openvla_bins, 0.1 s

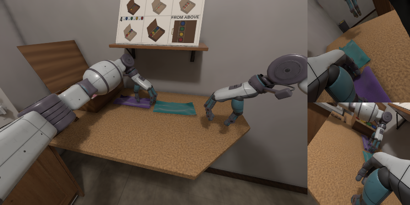R 269 67 503, 0 85 53, -80 -32 51, 40, tips 21 28 153, 30 88 155, 6 88 154. L -58 -13 785, 1 84 54, -96 -15 25, 69, tips 21 -13 153, 30 -102 155, 6 -103 154. Base. Head 10 32. Camera 1327, 0 -85 -52

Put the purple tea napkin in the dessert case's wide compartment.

128 128 128 128 128 128 85 128 128 128 128 128 128 128 128 128 128 129 128 128 128 128 148 128 128 128 128 128 128 128 128 128 128 128 128 128 128
